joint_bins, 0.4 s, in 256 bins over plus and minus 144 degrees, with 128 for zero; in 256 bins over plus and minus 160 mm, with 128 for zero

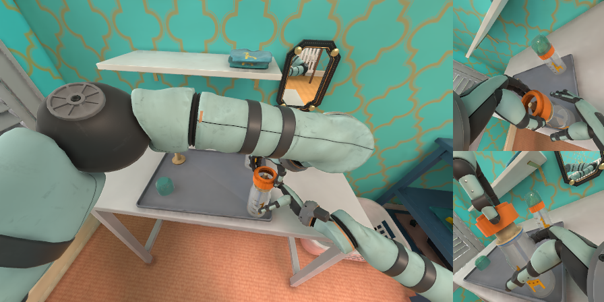R joints 16 63 -23 131 -160 20 -73, 472 -143 86, 18 95 -26, 98 -19 0, 81, tips 13 -10 103, 18 89 104, 3 90 105. L joints 129 9 -85 77 126 -125 167, 472 -142 177, 0 0 -100, -87 -50 0, 52, tips 13 -6 104, 18 -71 105, 3 -71 105. Torso joints 150. Camera 218 -11 488, 75 -8 -66, -9 -100 2

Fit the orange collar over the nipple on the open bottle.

129 125 128 128 128 130 125 255 128 128 128 128 128 128 128 128 128 128 128 126 128 127 131 127 119 127 135 130 128 123 129 128 126 129 128
